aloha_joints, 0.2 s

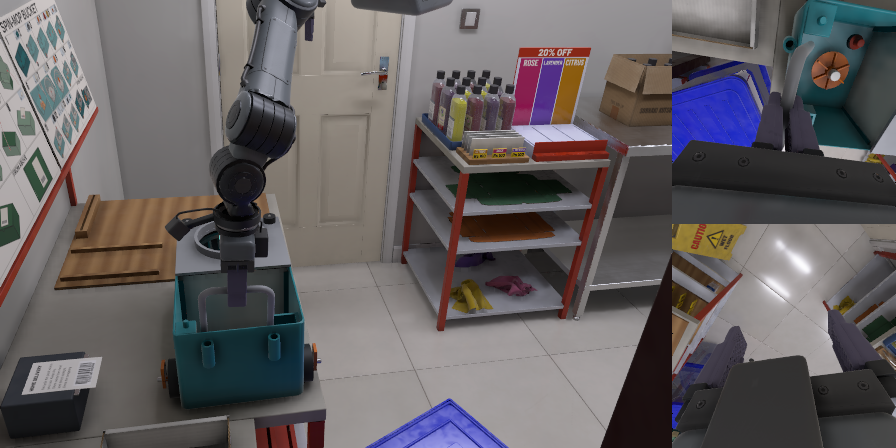R joints 101 49 -118 95 -70 6 135, 502 -327 388, 0 0 -100, 0 -100 0, 94. L joints -29 78 -109 31 56 25 -11, -101 832 248, 3 3 -100, 62 -78 0, 10. Torso joints 754. Base. Camera -586 1430 795, 41 -78 -48, -88 -48 4
[-0.499, 1.353, -1.907, 0.546, 0.985, 0.436, -0.197, 0.11, 1.769, 0.855, -2.068, 1.663, -1.215, 0.098, 2.365, 1.00, 0.754, 0.000, 0.000, 0.000]

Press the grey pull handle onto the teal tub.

[-0.490, 1.326, -1.905, 0.535, 0.969, 0.420, -0.206, 0.00, 1.773, 0.858, -2.069, 1.662, -1.219, 0.099, 2.361, 1.00, 0.753, 0.000, 0.000, 0.000]
